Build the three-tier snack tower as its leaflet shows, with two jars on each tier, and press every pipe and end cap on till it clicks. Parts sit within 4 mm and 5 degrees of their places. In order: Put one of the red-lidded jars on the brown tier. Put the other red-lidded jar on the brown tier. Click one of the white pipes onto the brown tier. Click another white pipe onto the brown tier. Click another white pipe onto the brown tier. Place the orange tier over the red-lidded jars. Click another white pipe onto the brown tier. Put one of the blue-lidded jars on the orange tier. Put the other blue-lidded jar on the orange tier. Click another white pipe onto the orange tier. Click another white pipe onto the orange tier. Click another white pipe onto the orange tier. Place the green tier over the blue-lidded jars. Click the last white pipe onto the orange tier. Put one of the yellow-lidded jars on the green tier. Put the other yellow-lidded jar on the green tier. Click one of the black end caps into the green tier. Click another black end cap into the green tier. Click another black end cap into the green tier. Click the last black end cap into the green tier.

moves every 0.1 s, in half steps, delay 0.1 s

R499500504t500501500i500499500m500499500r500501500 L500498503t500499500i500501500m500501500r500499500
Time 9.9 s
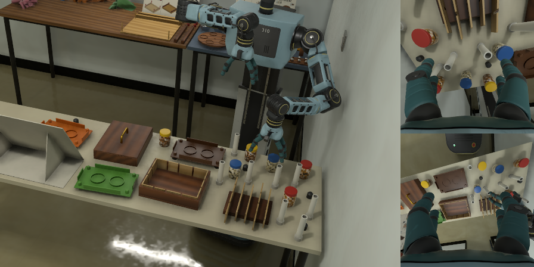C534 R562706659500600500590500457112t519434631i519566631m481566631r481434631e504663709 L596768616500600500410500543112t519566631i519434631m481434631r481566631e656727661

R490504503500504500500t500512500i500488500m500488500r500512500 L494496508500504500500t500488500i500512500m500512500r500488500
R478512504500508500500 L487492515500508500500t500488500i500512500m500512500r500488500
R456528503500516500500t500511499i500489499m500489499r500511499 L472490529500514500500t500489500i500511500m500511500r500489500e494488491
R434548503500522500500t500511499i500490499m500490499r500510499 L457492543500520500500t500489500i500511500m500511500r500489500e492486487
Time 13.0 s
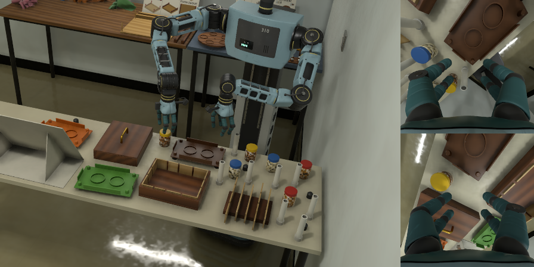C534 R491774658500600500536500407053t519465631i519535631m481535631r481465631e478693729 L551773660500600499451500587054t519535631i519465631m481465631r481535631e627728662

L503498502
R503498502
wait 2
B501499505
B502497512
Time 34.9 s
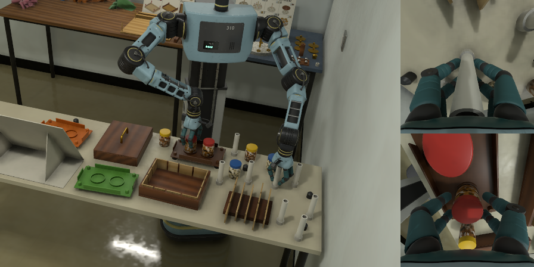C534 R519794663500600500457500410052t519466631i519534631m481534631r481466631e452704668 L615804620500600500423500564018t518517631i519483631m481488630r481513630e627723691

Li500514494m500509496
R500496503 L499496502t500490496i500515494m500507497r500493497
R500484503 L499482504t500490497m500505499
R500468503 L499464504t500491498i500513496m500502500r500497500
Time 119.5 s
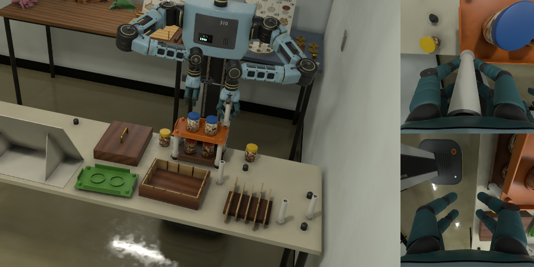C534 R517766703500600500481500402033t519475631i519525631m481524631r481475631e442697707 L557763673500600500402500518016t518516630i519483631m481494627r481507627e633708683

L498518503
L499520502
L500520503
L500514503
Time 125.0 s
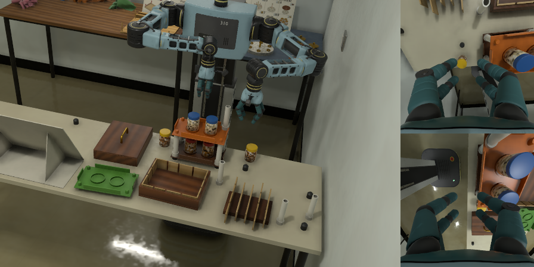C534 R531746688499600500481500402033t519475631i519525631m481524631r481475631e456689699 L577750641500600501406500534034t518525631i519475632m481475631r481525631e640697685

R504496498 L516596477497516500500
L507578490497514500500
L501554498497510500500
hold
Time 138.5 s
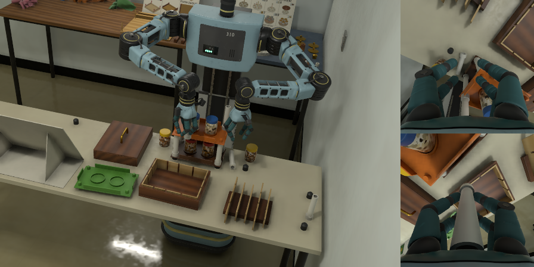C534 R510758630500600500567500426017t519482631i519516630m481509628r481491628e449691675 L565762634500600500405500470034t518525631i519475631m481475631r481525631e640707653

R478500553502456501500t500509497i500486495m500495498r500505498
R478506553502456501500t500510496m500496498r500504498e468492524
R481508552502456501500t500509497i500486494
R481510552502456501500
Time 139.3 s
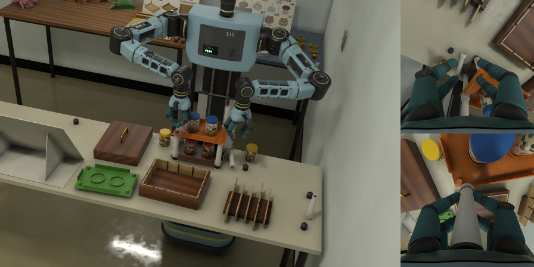C534 R503761646500600500595500468017t519483630i519516630m481506627r481493627e438690683 L565762634500600500405500470034t518525631i519475631m481475631r481525631e640707653

R491516520500468500500
R495510511502480501500t500507498i500488496m500499500r500501500
R498506506t500504499i500493497m500503501r500497501
Rt500503499i500494498m500505502r500495502
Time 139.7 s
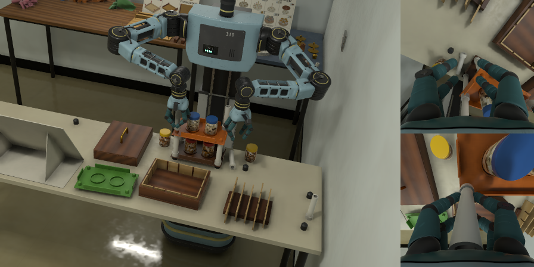C534 R502763648500600500598500481017t519483630i519516630m481507627r481493628e437691685 L565762634500600500405500470034t518525631i519475631m481475631r481525631e640707653

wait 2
Rt500504499r500499500
hold
R502498501
hold
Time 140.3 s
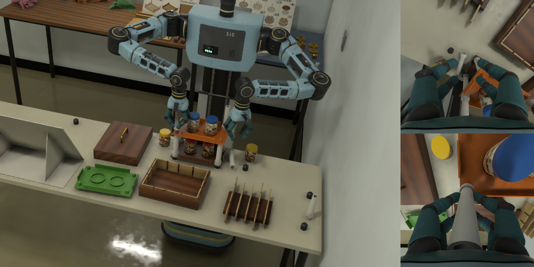C534 R502763648500600501598500482018t519482631i519516630m481511629r481489629e437691684 L565762634500600500405500470034t518525631i519475631m481475631r481525631e639707653

hold
hold
R502502504
R501506506
R501512506
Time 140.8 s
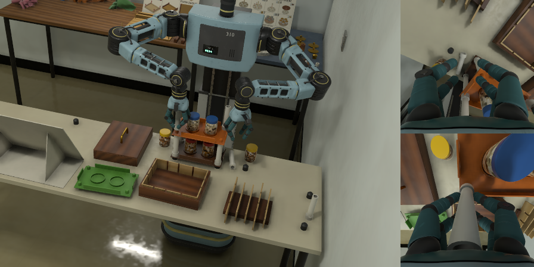C534 R503764648500600501598500482018t519482631i519516630m481511629r481489629e438692684 L565762634500600500405500470034t518525631i519475631m481475631r481525631e639707653

R499516504
R499520502
R499520502
R502514501
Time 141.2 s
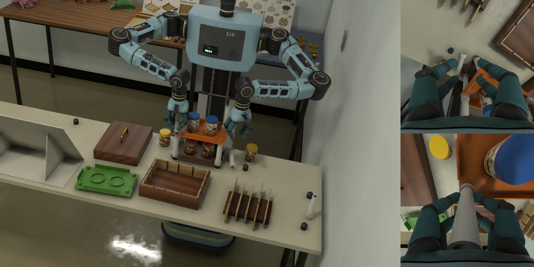C534 R503766648500600501598500482018t519482631i519516630m481511629r481489629e438693684 L565762634500600500405500470034t518525631i519475631m481475631r481525631e639707653

hold
hold
R500500503
hold
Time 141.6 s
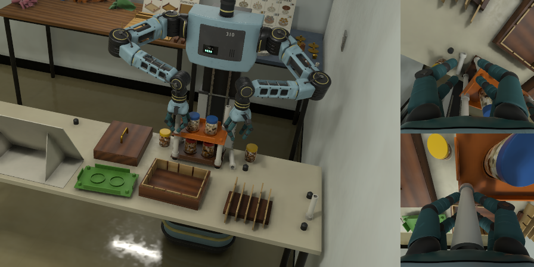C534 R503768648500600501598500482018t519482631i519516630m481511629r481489629e438693684 L565762634500600500405500470034t518525631i519475631m481475631r481525631e639707653

hold
R499510502
R499522502
R500528503
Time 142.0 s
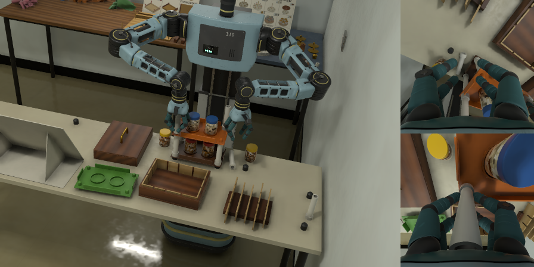C534 R503769648500600501598500482018t519482631i519516630m481511629r481489629e438694684 L565762634500600500405500470034t518525631i519475631m481475631r481525631e639707653

R500526503
R500522503t500505498i500493498m500498499r500502499
Rt500506498i500492498m500497499r500503499 L499500502
Rt500507498i500491498m500496499r500504499
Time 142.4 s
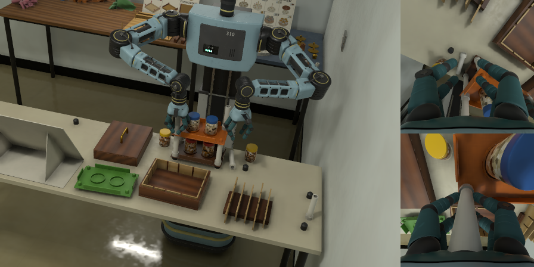C534 R503770648500600501598500482017t519482630i519516630m481510629r481489628e438695684 L565762634500600500405500470034t518525631i519475631m481475631r481525631e639707653

Rt500508498i500490497m500495498r500505498
Rt500509497i500488496m500495498r500505498
Rt500510497m500496498r500504498
R499512502
R500502503
R500492503
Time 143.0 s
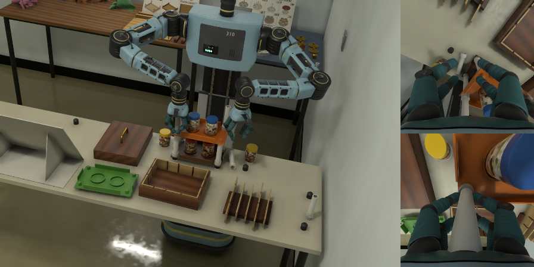C534 R503770648500600501598500482017t519482630i519515630m481506627r481493627e439695684 L565762634500600500405500470034t518525631i519475631m481475631r481525631e639707652

R500486503e498484499
R500484503e502486497
R500484503
Rt500509497i500486495
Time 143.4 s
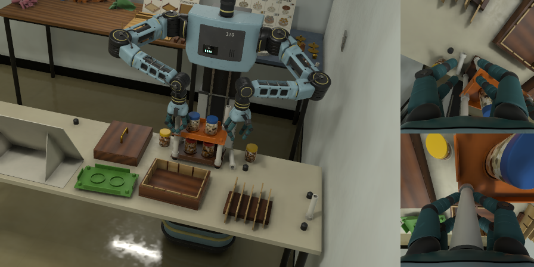C534 R503769648500600501598500482017t519483630i519516630m481506627r481493627e438693684 L565762634500600500405500470034t518525631i519475631m481475631r481525631e639707653

hold
hold
hold
R500508503 L495504494
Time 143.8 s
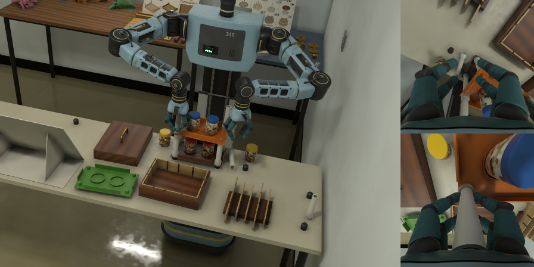C534 R503768648500600500598500482017t519483630i519516631m481506627r481493627e438693684 L565762634500600500405500470034t518525631i519475631m481475631r481525631e640707653

R500516503t500507498i500489496r500502499 L488508486
R500516503t500502500i500496499m500499500r500501500 L482510480
Rt500499500i500501500m500501500r500499500 L480510479
R500500503t500497500i500504500m500503500r500497500 L486508485
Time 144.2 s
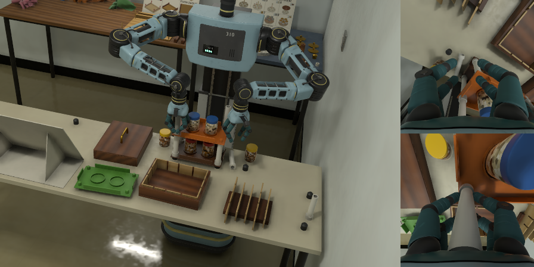C534 R503770648500600501598500482018t519482631i519516631m481507628r481493627e438694684 L563763632500600500405500470034t518525631i519475631m481475631r481525631e638708652

R500496503t500495499i500505500m500505500r500495500
R500484503t500492500i500508500m500513502r500488502
R500468503t500496500i500506500m500514503r500487503
R500444503m500512503r500489503 L500498503
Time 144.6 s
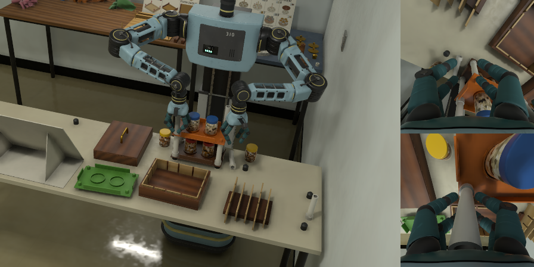C534 R503769648500600501598500482031t519475631i519522631m481515629r481485628e438694684 L562764630500600500405500470034t518525631i519475631m481475631r481525631e636708651

R499422502r500493502
R499402502m500504501r500496501
R500394503
R500392503r500498500e498454503
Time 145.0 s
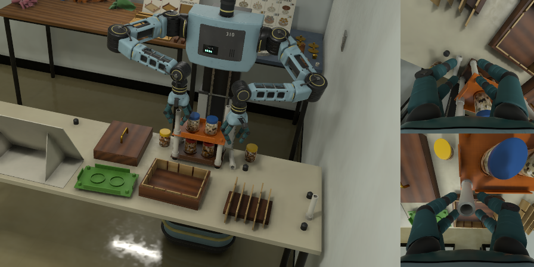C534 R503756648500600500598500482033t519475631i519525631m481524631r481477631e437689685 L562764630500600500405500470034t518525631i519475631m481475631r481525631e636708651

R500400503m500501500e502454501
R500418503
R500438503500500500500
R500464503
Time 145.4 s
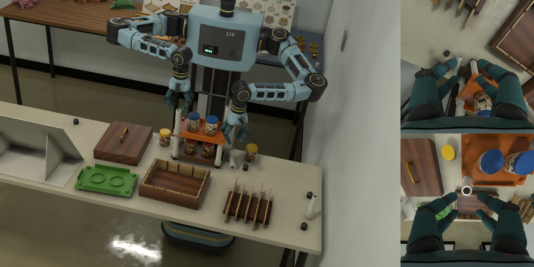C534 R503739648500600500598500482033t519475631i519525631m481525631r481475631e436681686 L562764630500600500405500470034t518525631i519475631m481475631r481525631e636708651

hold
hold
hold
hold
B499498504
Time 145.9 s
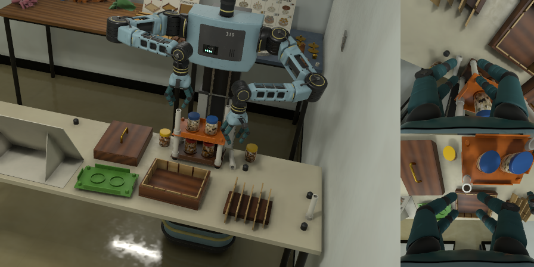C534 R503737648500600500598500482033t519475631i519525631m481525631r481475631e436680686 L562764630500600500405500470034t518525631i519475631m481475631r481525631e636708651

B495494516
B489487534
R498498506498500499500 B484480550
B480475562
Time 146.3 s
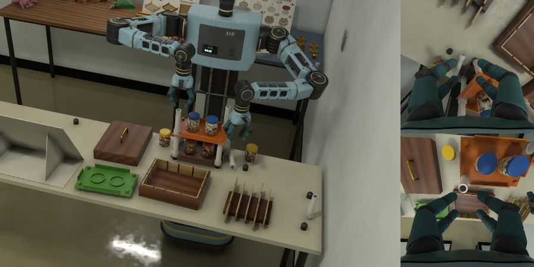C534 R506737648500600501599500488033t519475631i519525631m481525631r481475631e436680683 L566764634500600500407500464034t518525631i519475631m481475631r481525631e638708657

B479473567
B479473568
R500500497 B480475562
B483480552
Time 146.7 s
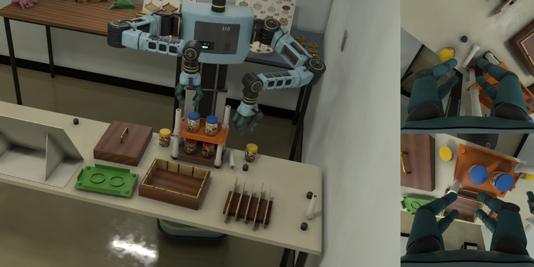C534 R513737653500600500600500508033t519475631i519525631m481525631r481475631e439680674 L575764651500600500415500447034t518525631i519475631m481475631r481525631e641708686

B489486537
B494493520
hold
hold
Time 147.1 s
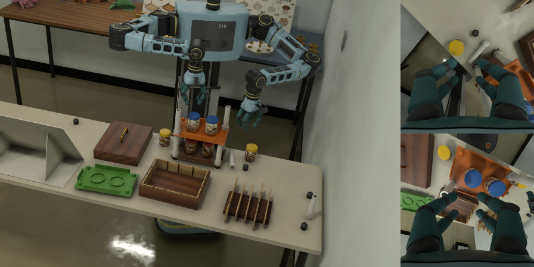C534 R517737655500600500599500517033t519475631i519525631m481525631r481475631e442680668 L579764659500600500421500439034t518525631i519475631m481475631r481525631e641708703

hold
hold
hold
L496506499499504502500
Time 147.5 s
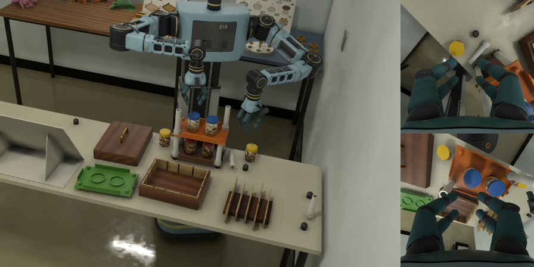C534 R517737655500600500599500517033t519475631i519525631m481525631r481475631e442680668 L579764658500600500421500439034t518525631i519475631m481475631r481525631e641708703

L495516494499510502500
L491530484498520503500
L486540478497528505500
L482550473494534508500
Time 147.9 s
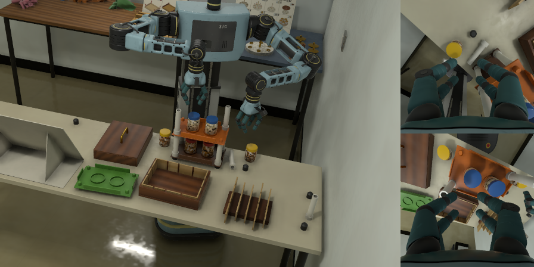C534 R517737655500600500599500517033t519475631i519525631m481525631r481475631e442680668 L578767657499600499417499445034t518525631i519475631m481475631r481525631e641709703

L480558469494538508500
L479562468493540510500
L480562466493542510500
L480564466493542510500
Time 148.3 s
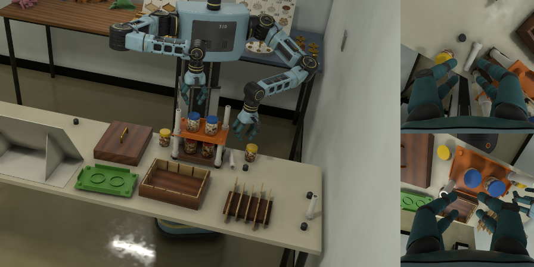C534 R517737655500600500599500517033t519475631i519525631m481525631r481475631e442680668 L575777651494600498407493464034t518525631i519475631m481475631r481525631e638712701

L480562466493542510500
L483560469493540510500
L482554473494536508500
L486542478494528508500
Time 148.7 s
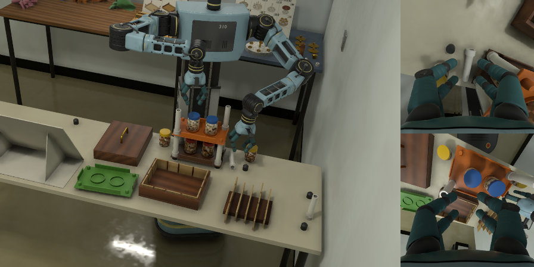C534 R517737655500600500599500517033t519475631i519525631m481525631r481475631e442680668 L571788645487599497401487490034t518525631i519475631m481475631r481525631e632717698

L490530483494520505500
L494518491496512502500
hold
hold
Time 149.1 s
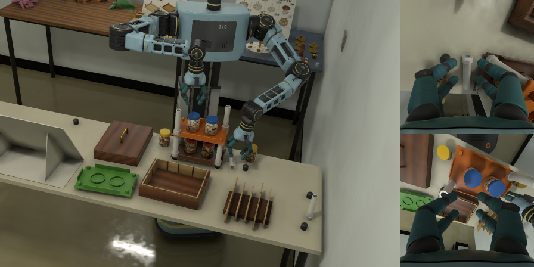C534 R517737655500600500599500517033t519475631i519525631m481525631r481475631e442680668 L570792642485599497401485499034t518525631i519475631m481475631r481525631e630718698

hold
hold
L498508503499502502500
L496520502
L493538503
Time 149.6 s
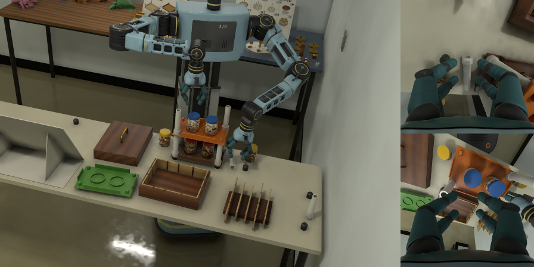C534 R517737655500600500599500517033t519475631i519525631m481525631r481475631e442680668 L570793642485599497401485500034t518525631i519475631m481475631r481525631e630718697

L492552501499502502500
L494550501
L494542501499502502500
L494536501
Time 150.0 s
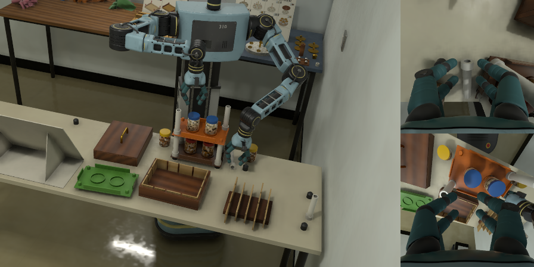C534 R517737655500600500599500517033t519475631i519525631m481525631r481475631e442680668 L569801642484599497401484501034t518525631i519475631m481475631r481525631e627721697

L494536501
L496532502
L496526502
hold
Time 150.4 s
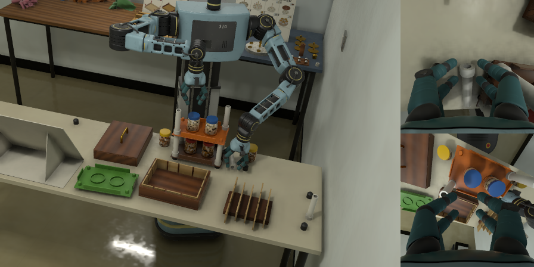C534 R517737655500600500599500517033t519475631i519525631m481525631r481475631e442680668 L568807642483599497401483501034t518525631i519475631m481475631r481525631e624724697

L499508502
hold
Lt500495500i500506500m500506500r500495500
Lt500498500i500502500m500502500r500499500
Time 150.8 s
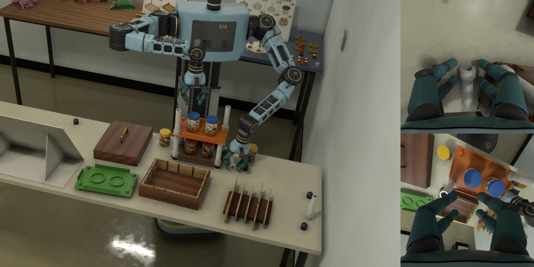C534 R517737655500600500599500517033t519475631i519525631m481525631r481475631e442680668 L568808642484599497401484501034t518525631i519475631m481475631r481525631e623725697

Lt500496499i500508498m500507498r500493498
L499500502t500493498i500513496m500513496r500488497
Lt500491497i500515495m500515495r500485495
hold
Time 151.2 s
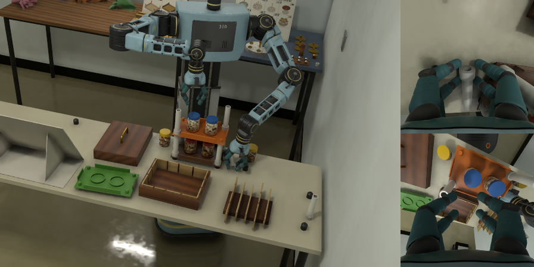C534 R517737655500600500599500517033t519475631i519525631m481525631r481475631e442680668 L567809642484599497401484501017t518518629i519485629m481483629r481517629e623725697

Lt500495499i500507498m500511497r500489497
Li500503500
Lt500499500i500501500
Lm500511496
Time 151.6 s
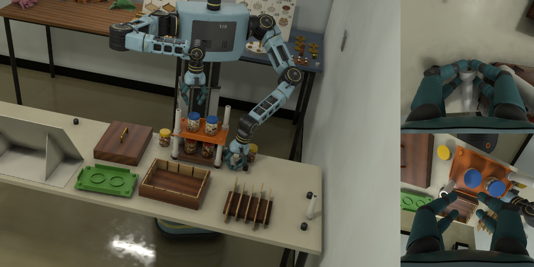C534 R517737655500600500599500517033t519475631i519525631m481525631r481475631e442680668 L567809642483599497401484501002t518512628i519494627m481484630r481517630e623725697

Lr500489496
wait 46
L500492503
L503484502
L505472503
L505464503
L508460503
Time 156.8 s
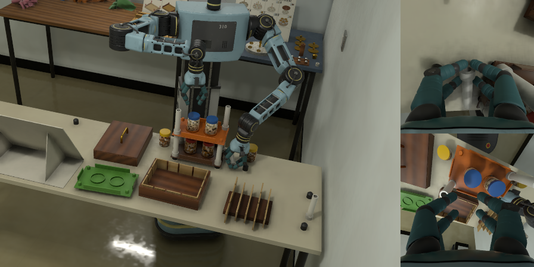C534 R517737655500600500599500517033t519475631i519525631m481525631r481475631e442680668 L568807642483599496401483501002t518512628i519494626m481484630r481517630e624724697

L506464502
L505474503
hold
hold
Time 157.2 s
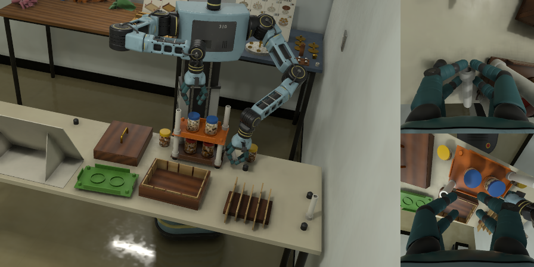C534 R517737655500600500599500517033t519475631i519525631m481525631r481475631e442680668 L569801643483599496401484501002t518512628i519494626m481484630r481517630e627721698

hold
hold
hold
hold
hold
hold
hold
hold
hold
L499498502
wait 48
L500492493501504498500
L501486484500506497500
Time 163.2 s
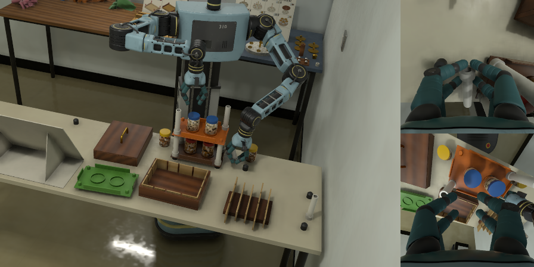C534 R517737655500600500599500517033t519475631i519525631m481525631r481475631e442680668 L569800643483599496401484501002t518512628i519494626m481484630r481517630e627721698

L503474468500510497500
L507464456498514496500
L519452442499520494500
L530444436497522493500
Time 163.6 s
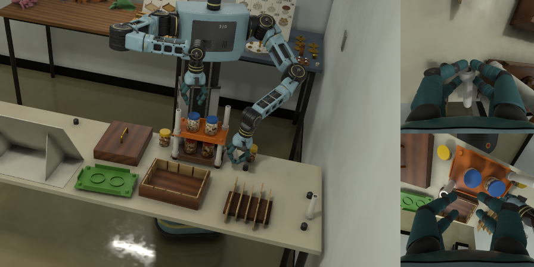C534 R517737655500600500599500517033t519475631i519525631m481525631r481475631e442680668 L569797638485599497401485506002t518512628i519494626m481484630r481517630e625720695

L550446435499524492500
L565454443497526493500
L581468454496526492500
L592482469496526492500
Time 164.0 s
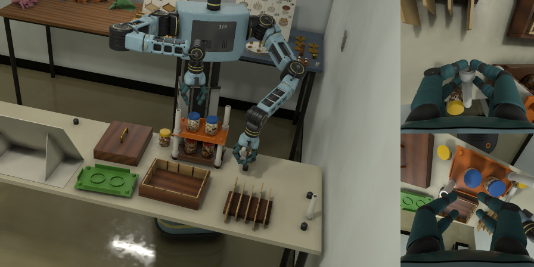C534 R517737655500600500599500517033t519475631i519525631m481525631r481475631e442680668 L578788626489599498403489522002t518512628i519494626m481484630r481517630e624714690

L598502486497526490500
L599520498497526490500
L592542511499524492500
L581556517497524493500
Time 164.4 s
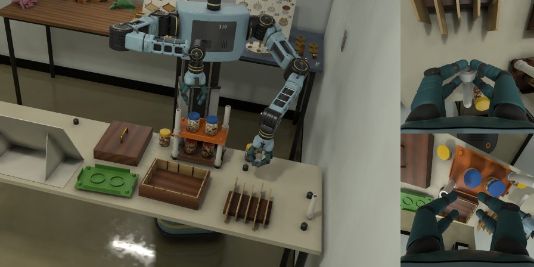C534 R517737655500600500599500517033t519475631i519525631m481525631r481475631e442680668 L594789623493600498407494536002t518512628i519494626m481484630r481517630e628713693

L565562519497522493500
L546562518497520493500
L528552512497516493500
L513542509498512496500
